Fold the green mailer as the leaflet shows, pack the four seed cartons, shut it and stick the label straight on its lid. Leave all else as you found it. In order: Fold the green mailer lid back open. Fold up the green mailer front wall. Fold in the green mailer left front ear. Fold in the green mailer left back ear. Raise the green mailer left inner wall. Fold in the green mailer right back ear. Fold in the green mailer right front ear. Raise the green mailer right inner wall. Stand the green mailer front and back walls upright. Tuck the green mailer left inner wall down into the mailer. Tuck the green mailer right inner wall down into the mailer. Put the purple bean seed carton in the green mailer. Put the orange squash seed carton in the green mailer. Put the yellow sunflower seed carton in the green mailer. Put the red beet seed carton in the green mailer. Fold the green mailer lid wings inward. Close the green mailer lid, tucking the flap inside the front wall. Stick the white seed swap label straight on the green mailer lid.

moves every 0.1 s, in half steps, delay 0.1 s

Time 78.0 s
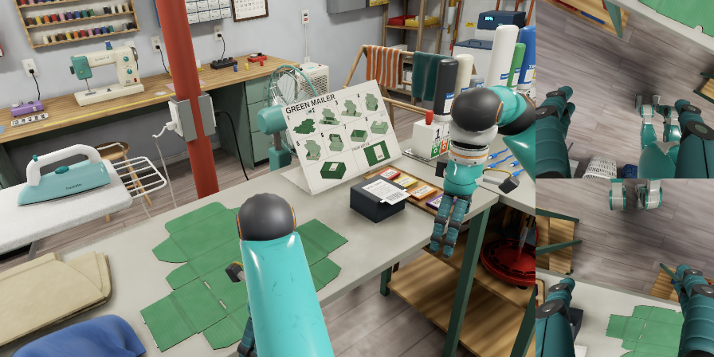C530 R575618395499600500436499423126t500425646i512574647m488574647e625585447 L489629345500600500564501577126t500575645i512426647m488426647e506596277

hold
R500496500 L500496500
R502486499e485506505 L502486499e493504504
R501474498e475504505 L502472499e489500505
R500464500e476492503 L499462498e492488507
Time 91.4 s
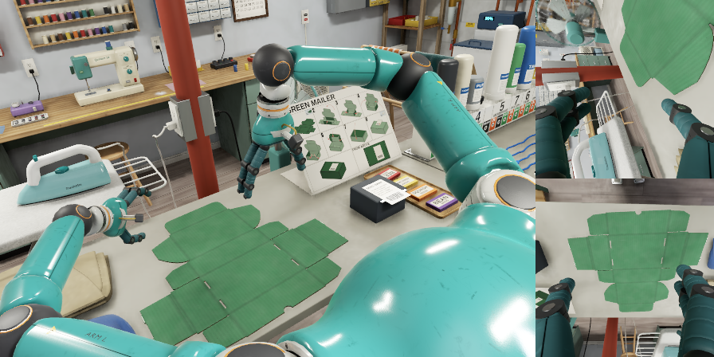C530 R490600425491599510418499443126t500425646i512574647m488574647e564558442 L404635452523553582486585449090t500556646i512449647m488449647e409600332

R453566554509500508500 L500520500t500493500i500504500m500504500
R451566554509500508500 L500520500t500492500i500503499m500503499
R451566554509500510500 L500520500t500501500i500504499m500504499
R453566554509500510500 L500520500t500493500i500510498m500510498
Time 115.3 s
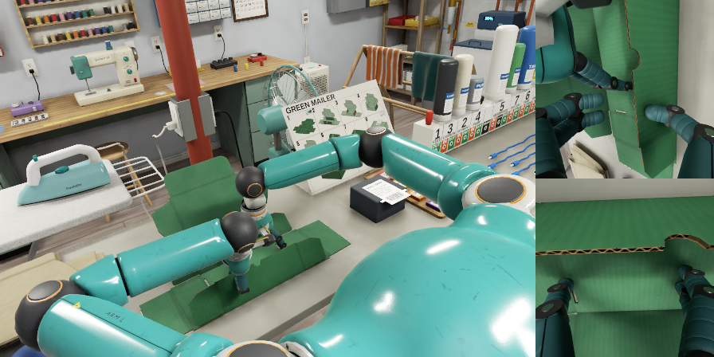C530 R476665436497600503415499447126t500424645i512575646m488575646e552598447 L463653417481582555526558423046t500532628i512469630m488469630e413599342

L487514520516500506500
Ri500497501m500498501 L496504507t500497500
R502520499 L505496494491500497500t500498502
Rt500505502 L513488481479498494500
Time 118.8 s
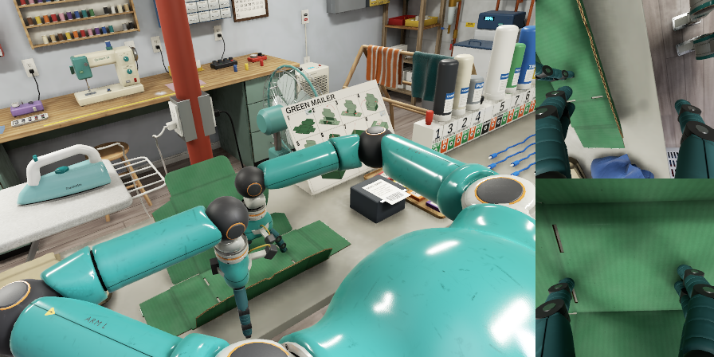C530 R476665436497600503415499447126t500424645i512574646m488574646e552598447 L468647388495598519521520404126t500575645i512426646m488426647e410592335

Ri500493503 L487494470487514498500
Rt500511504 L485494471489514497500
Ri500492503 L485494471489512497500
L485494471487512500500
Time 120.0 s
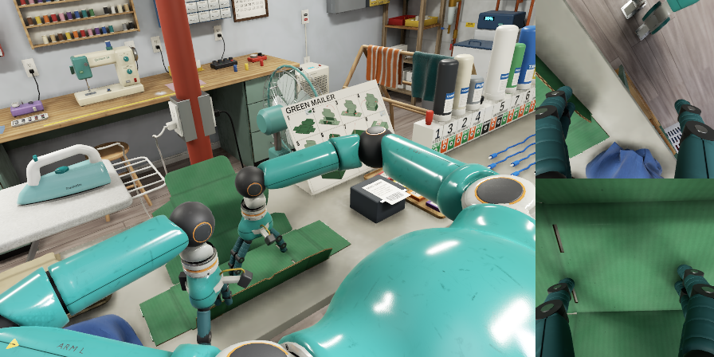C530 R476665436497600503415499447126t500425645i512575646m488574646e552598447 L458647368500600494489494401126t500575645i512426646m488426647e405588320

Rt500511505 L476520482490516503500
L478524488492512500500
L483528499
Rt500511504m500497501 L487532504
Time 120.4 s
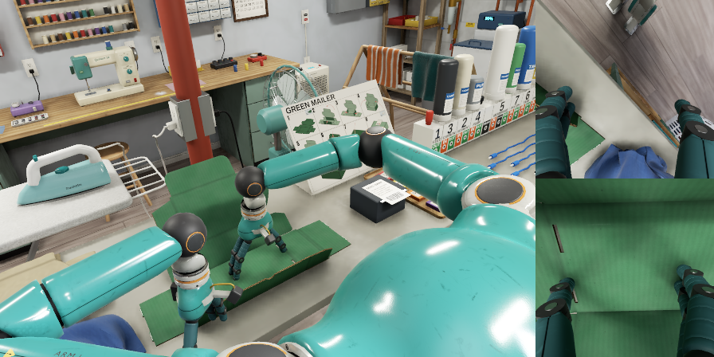C530 R476665436497600503415499447126t500425646i512574647m488574647e552598447 L453652365498599488479488403126t500575645i512426646m488426647e405590317

L489532505
Rt500511503 L490532507
Rm500497500 L488532508
L479526515
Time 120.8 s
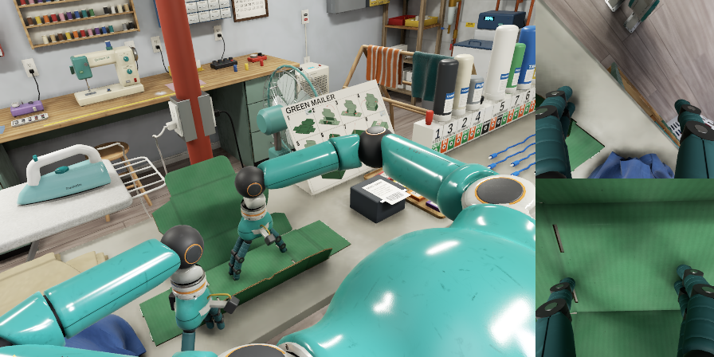C530 R476665436497600503415499447126t500425646i512574647m488574647e552598447 L451659366498599488479488403126t500575645i512426646m488426647e404594316

L467512529
Rm500498501 L463498542
L469484551501502502500
L479478554501508502500e509488537
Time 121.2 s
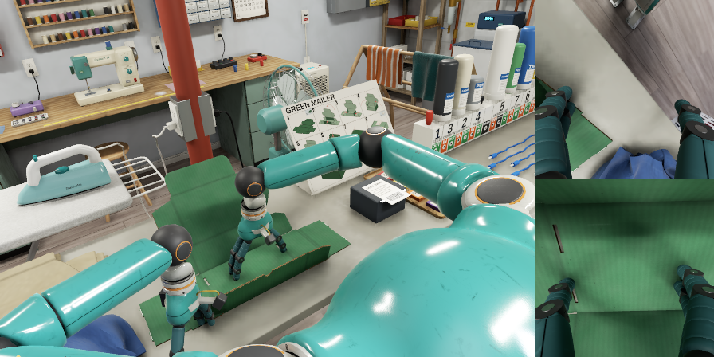C530 R476665436497600503415499447126t500425646i512574646m488573647e552598447 L444660372498599487479487403126t500575645i512426646m488427647e404595317

L485480555500518500500
L488484550500526500500
L489490541502532499500
Rm500499500 L492492536502534499500
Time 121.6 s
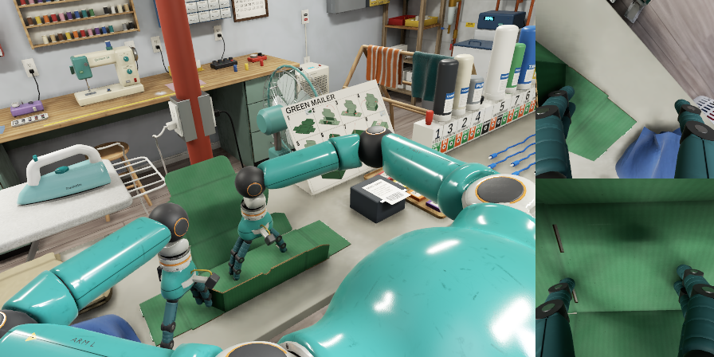C530 R476665436497600503415499447126t500425646i512574646m488573647e552598447 L441656383496599488464487408126t500575645i512428647m488426647e406594325

Rt500510503 L492496529500534500500
L491498526500532500500i500497499
Rm500499501 L493498525502532499500
L495498526502534501500i500496498
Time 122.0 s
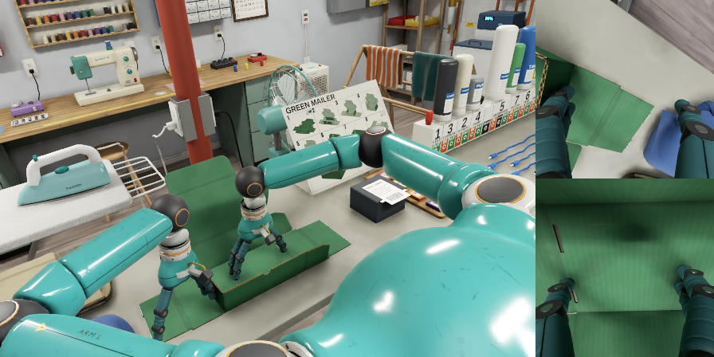C530 R476665436497600503415499447126t500425645i512574646m488573646e552598447 L439655389493599489442487420126t500575645i512428648m488426647e408594330

L498498528501534502500i500495498
Rt500510504 L500500527500532500500
L500502529500532500500i500495498
L509502529500530500500i500495498
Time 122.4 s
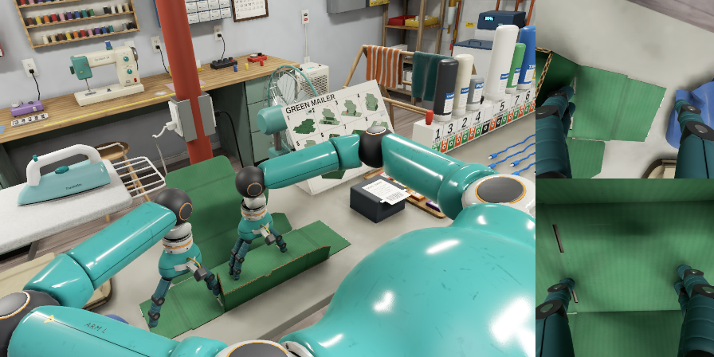C530 R476665436497600503415499447126t500425645i512574647m488573647e552598447 L438655395491599492424487437126t500575645i512427647m488426647e409595333

Rm500499500 L521502527500522500500
Rm500499500 L532504522500514500500i500496498
Rm500501500 L537506512e511498524
L529508506
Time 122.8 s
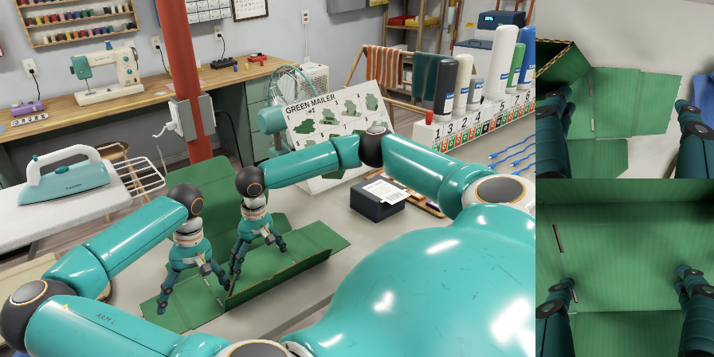C530 R476665436497600503415499447126t500425645i512574647m488573647e552598447 L443655400489599493415487449126t500575645i512425646m488426647e412596339

L514504504
Ri500492504 L489500497500498500500
L461496489500494500500i500499500
L454496478499486498500i500501500
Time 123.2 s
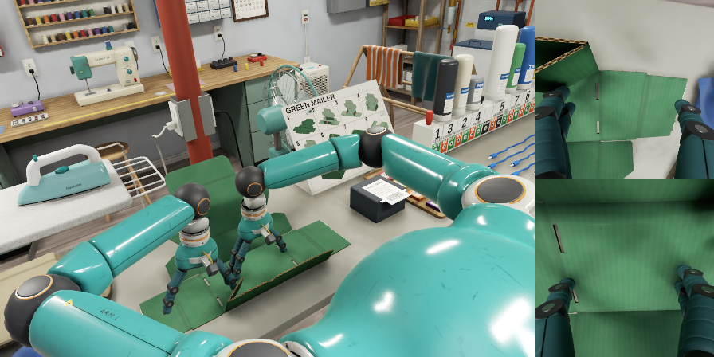C530 R476665436497600503415499447126t500425646i512574647m488574647e552598447 L444655400489599493416487448126t500575646i512423645m488426647e412595341

Rt500509503 L467498472499476498500
L483500472500468500500i500502501
Ri500492502m500500499 L495502475500466500500
Rt500509503 L501502475500468500500i500501501
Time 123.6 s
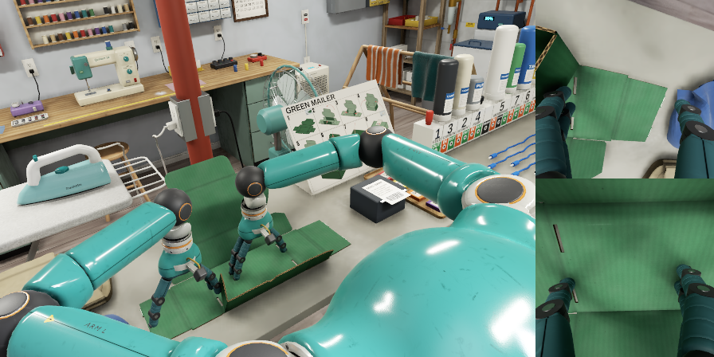C530 R476665436497600503415499447126t500425646i512574647m488574647e552598447 L438655394491599492427488432126t500575645i512425646m488426647e409594333

L501502477498468501500
Rt500509503i500492502 L504504478498468501500
L506504477500466500500
L507504475500466500500
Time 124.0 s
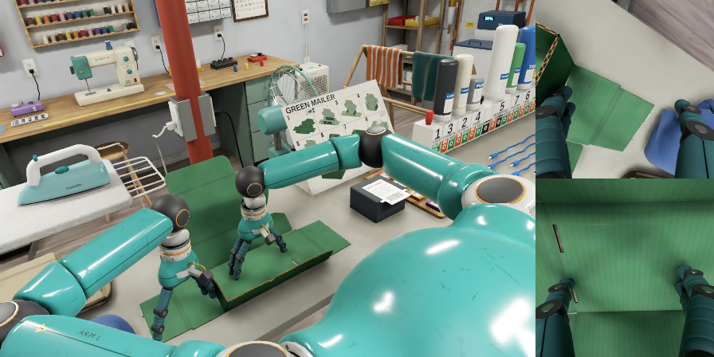C530 R476665436497600503415499447126t500425645i512574646m488574646e552598447 L439655388493599489446487417126t500575645i512426647m488426647e408595329

L507506475499468498500
L500502487498484501500
Rm500500501 L488494508497510503500e502488508
L482488524495530504500
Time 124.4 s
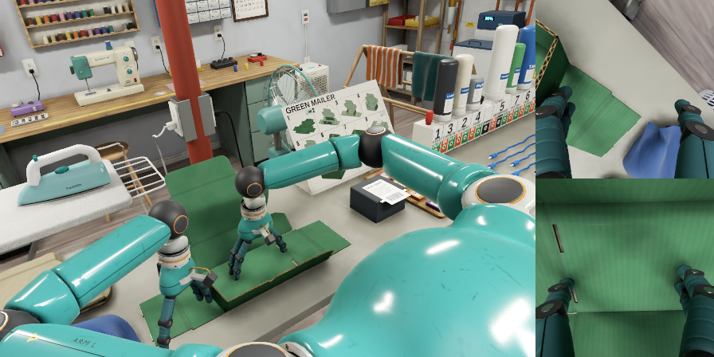C530 R476665436497600503415499447126t500425645i512574646m488574646e552598447 L440656384494599488460487409126t500575645i512426647m488426647e406595326

Ri500492503 L481486528495534504500
L481486527495536504500
L479488527495536504500
Rt500508504 L479488527495534506500
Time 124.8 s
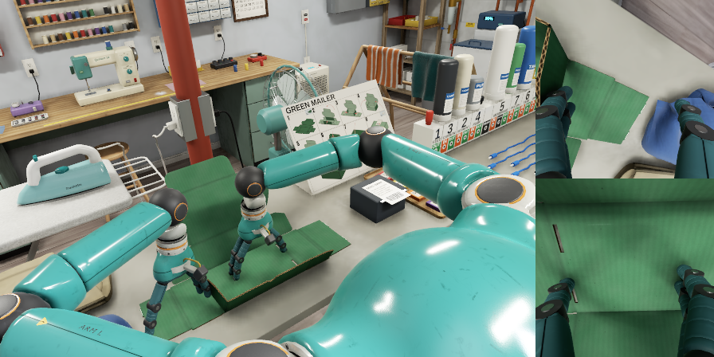C530 R476665436497600503415499447126t500425645i512574646m488574647e552598447 L435652389489598486438482423126t500575645i512426647m488426647e408593331

L481488527495534506500
L479486527495536504500
L479486527495536504500
Rt500508503i500492504 L481492527497534503500
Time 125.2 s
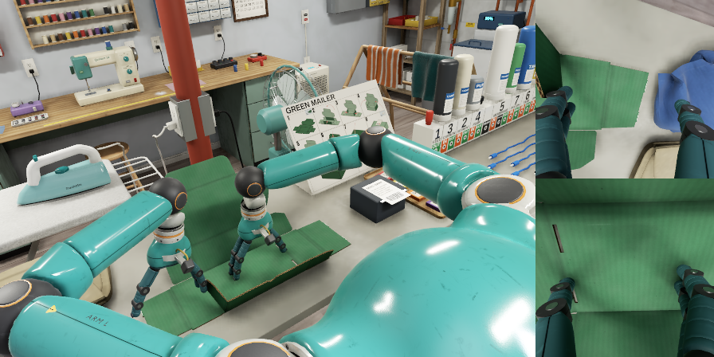C530 R476665436497600503415499447126t500425646i512574646m488574647e552598447 L431649395482597486421477443126t500575645i512426647m488426647e410591335

Rm500500499 L481500528500534500500
Rt500507502i500492503 L482506530501534498500
L482510530501536498500
L486508523501528498500
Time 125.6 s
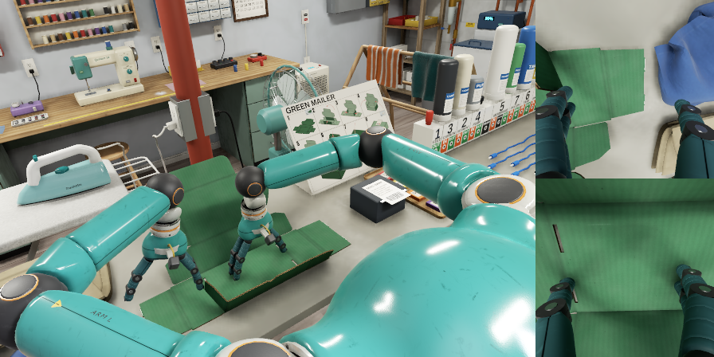C530 R476665436497600503415499447126t500425646i512574647m488574646e552598447 L427649401479597491409478466126t500575645i512426647m488426647e411591337

L493504512
L497500505500502500500
hold
hold
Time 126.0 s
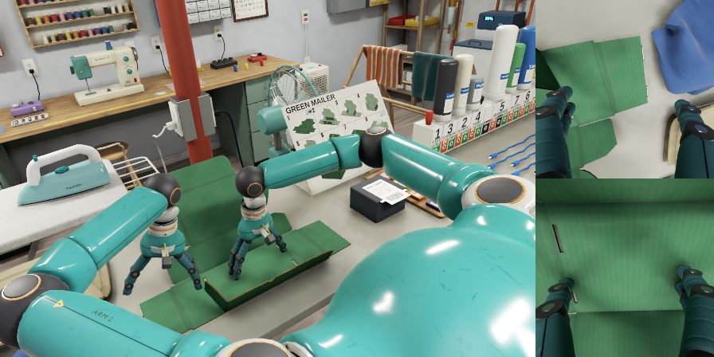C530 R476665436497600503415499447126t500424645i512573647m488574646e552598447 L425650404480598493406478474126t500575645i512426647m488426647e411592338

L491506513499516498500e500496500
Ri500493502 L485508525501530498500e501498502
L482508530501534498500e504500505
L480508531501536498500
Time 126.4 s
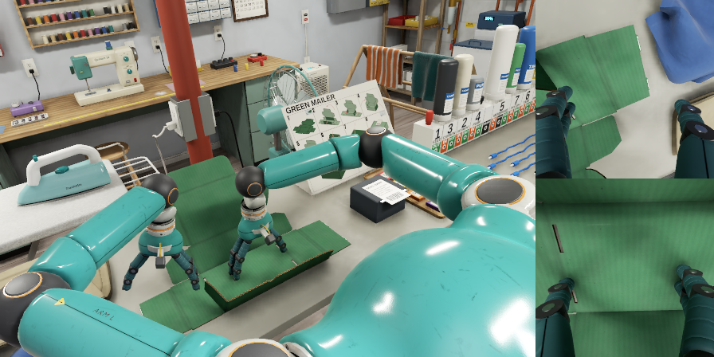C530 R476665436497600503415499447126t500424645i512574647m488574646e552598447 L423651407480598496403480488126t500575645i512426647m488426647e411591338

Rm500500501 L482508530501536496500
L484510530501536496500
L482508530501536498500
L479510529501534498500
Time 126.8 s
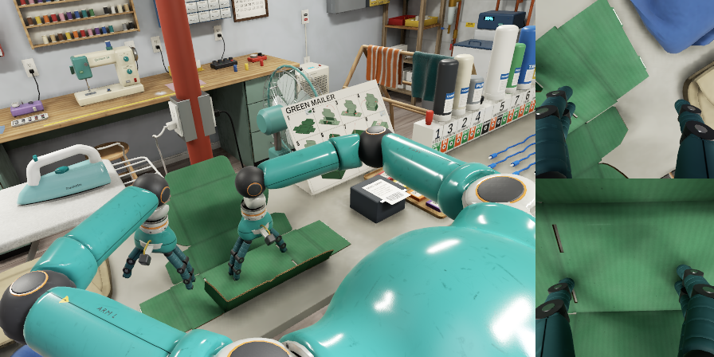C530 R476665436497600503415499447126t500424645i512574646m488574647e552598447 L420652413483598502403483515126t500575645i512426647m488426647e412592340

L478510530501534498500
Ri500494503 L475512528503534497500
L468514526505536496500
L459516523508534498500
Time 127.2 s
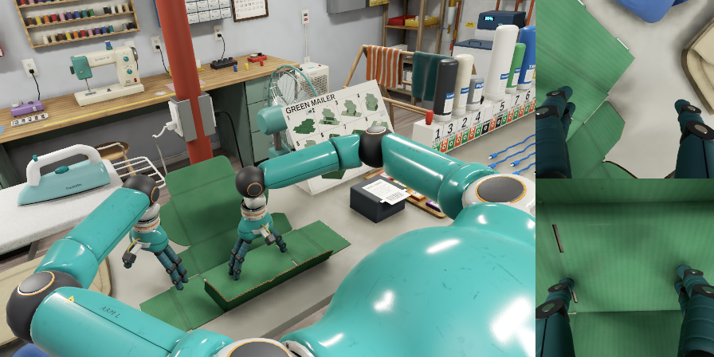C530 R476665436497600503415499447126t500425645i512574647m488574647e552598447 L415654419486599507409485539126t500575645i512426647m488426647e413594342

L455516530510528499500
L451514540512520498500
Ri500494502m500499500 L451506558515508502500
L451502573516496506500
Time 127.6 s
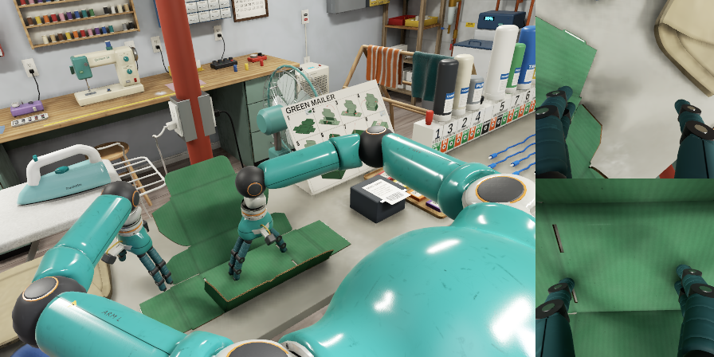C530 R476665436497600503415499447126t500425645i512574647m488574647e552598447 L405657427490598517418482554126t500575645i512426647m488426647e413597342

L461502572514488506500
L476504561511482503500
L504508543505476496500
Ri500494502 L529512521497472490500
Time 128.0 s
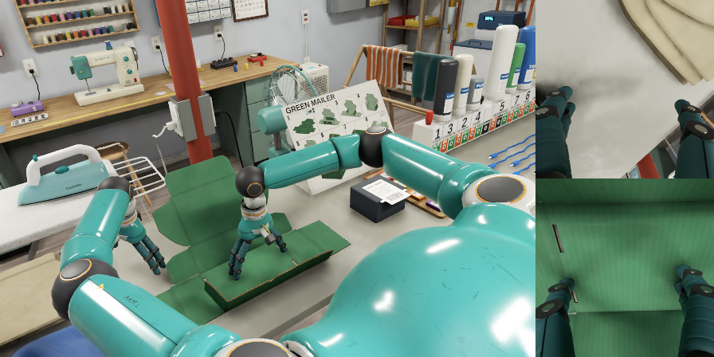C530 R476665436497600503415499447126t500425645i512574647m488574647e552598447 L398658441486596524413476543126t500575645i512426647m488426647e420600353

L536510489491482490500e502494508
Ri500494501 L535510463486494489500
Rm500499500 L533508449485498490500
L535506448485498492500
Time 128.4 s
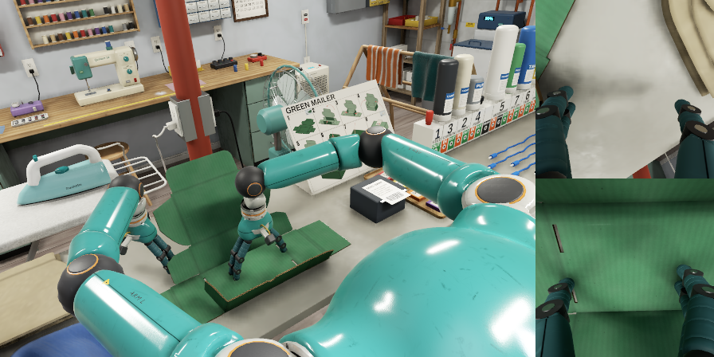C530 R476665436497600503415499447126t500424645i512574646m488574647e552598447 L405660437491598516407486535126t500575645i512426647m488426647e422599355

L538496451492496494500
L538486453499492498500
Ri500494503 L534482459509484502500
L529486464516476504500i500499499
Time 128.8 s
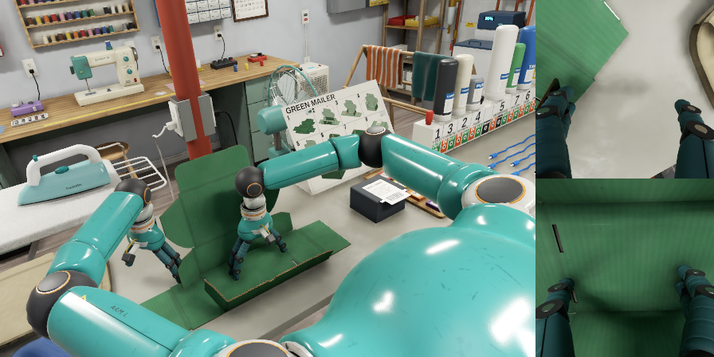C530 R476665436497600503415499447126t500424645i512574646m488574646e551598447 L414658426492599513405489530126t500575645i512427647m488427647e415598346

L524488470518474503500e474488447
L522492475520474503500m500498499
Rt500508503 L520494477521474502500
Rm500499501 L521496479521472500500m500497498
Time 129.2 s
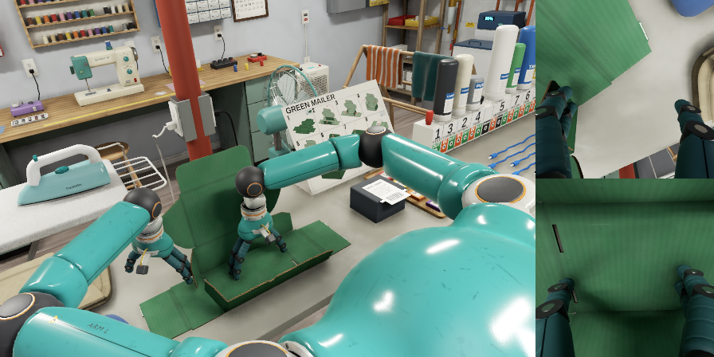C530 R476665436497600503415499447126t500424645i512574647m488574646e552598447 L419655420485596525402482509126t500575646i512426646m488428648e410596334

L520498482520472498500
L520502484518472497500m500496498
L525504484517472495500m500495498
L528504490515472495500
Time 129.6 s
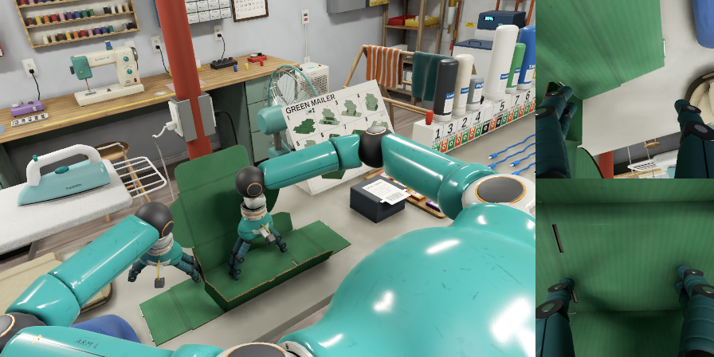C530 R476665436497600503415499447126t500424645i512574647m488574647e552598447 L423655416479591535402484485126t500575646i512426646m488428647e407597327

Ri500495502 L539506505509478495500m500495498
L547506526505486496500
L540506536501494498500
L527508536m500496499
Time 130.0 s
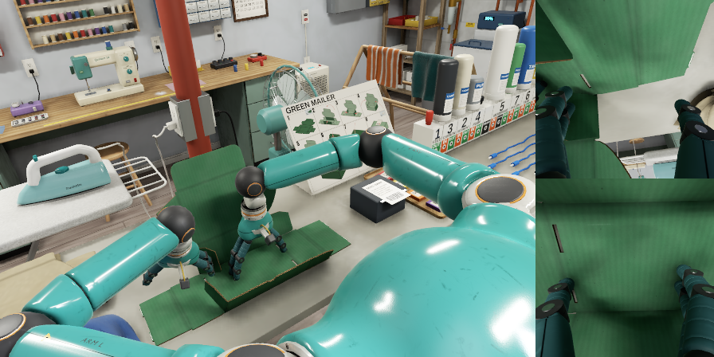C530 R476665436497600503415499447126t500424645i512574647m488574647e552598447 L432656418477589539405488470126t500575646i512426646m488425646e408600330

L513506521
L499502504m500499500
L477498478
L458496458m500502501e478482446
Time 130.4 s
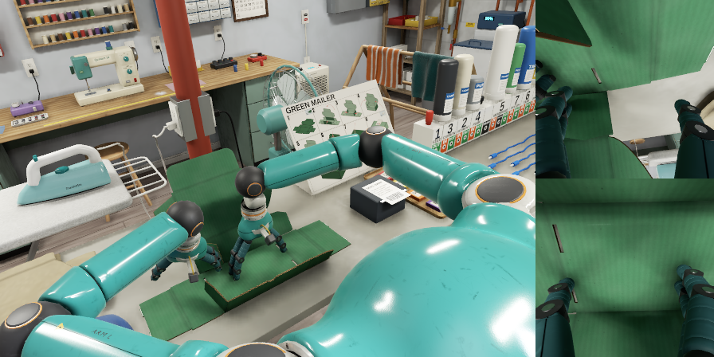C530 R476665436497600503415499447126t500425645i512574647m488574647e552598447 L434656421477589539405488470126t500575646i512426646m488422645e410602335

L454496466496508501500
L459496489490518503500m500503501
L464496506487524504500
Rt500509503 L470498513485528505500
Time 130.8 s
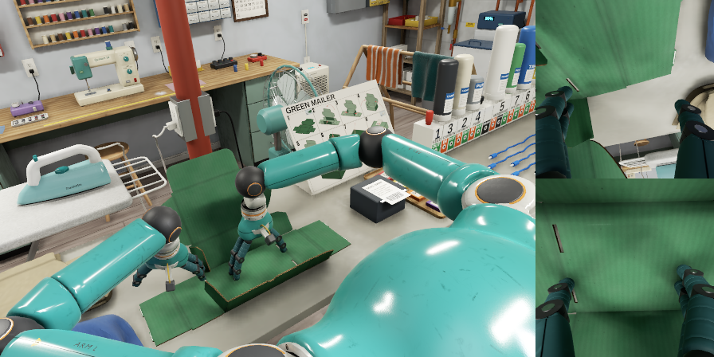C530 R476665436497600503415499447126t500425645i512574647m488574647e552598447 L425655415479591536403486479126t500575645i512426646m488425646e407598326

Ri500495503 L476500518482528503500
Rt500509504 L480502523480528502500
Rm500498500 L480504525479528500500
L482504522481526499500
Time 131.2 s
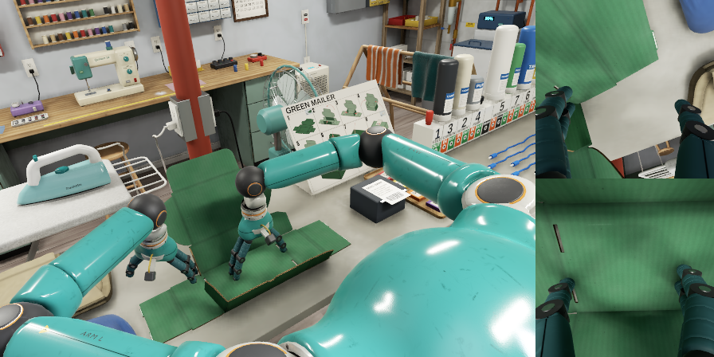C530 R476665436497600503415499447126t500425646i512574647m488574647e552598447 L420655419484595527402483503126t500575645i512426646m488426647e408597330

L488504514489516499500
Rt500508503i500495501
hold
hold
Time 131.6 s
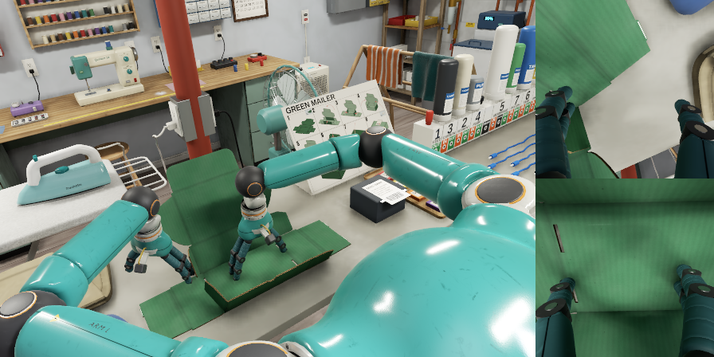C530 R476665436497600503415499447126t500425646i512574647m488573646e552598447 L418655421487597522402484514126t500575645i512426646m488426646e410596335

R502508499 L500502492499490496500t500492500i500509500m500509500
R502496499t500507503m500500501 L501502481498478492500t500488500i500513500m500512500
R500486500t500506502 L503500476499474490500t500489500i500512500m500511500
R497474503501500504500t500504501m500501500 L505500474498474488500t500491500i500512500m500511500
